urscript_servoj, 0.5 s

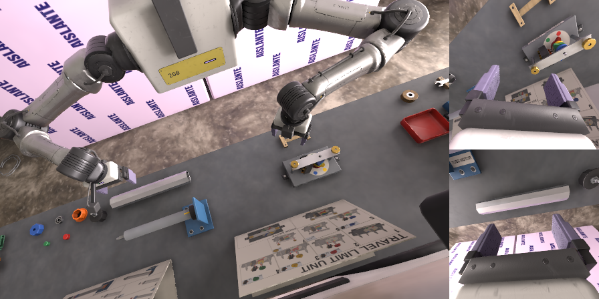R joints 5 76 -12 138 -104 96 -131, 315 -371 223, 0 0 -100, 0 -100 0, 94. L joints 77 58 -90 136 77 -88 -144, 353 222 217, 0 0 -100, 68 73 0, 83. Torso joints 445. Base. Camera 659 24 851, -46 -3 -89, 28 94 -18
servoj([0.0930, 1.3225, -0.2081, 2.4013, -1.8198, 1.6784, -2.2871]) # right
rq_move(0) # right
servoj([1.3399, 1.0072, -1.5700, 2.3778, 1.3459, -1.5276, -2.5202]) # left
rq_move(29) # left
set_torso([0.445])
set_base([0.000, 0.000, 0.0000])

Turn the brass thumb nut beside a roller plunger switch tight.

servoj([0.0938, 1.3221, -0.2086, 2.4015, -1.8202, 1.6792, -2.2868]) # right
servoj([1.3451, 1.0081, -1.5657, 2.3902, 1.3586, -1.5359, -2.5098]) # left
rq_move(1) # left
set_base([0.000, 0.000, 0.0002])
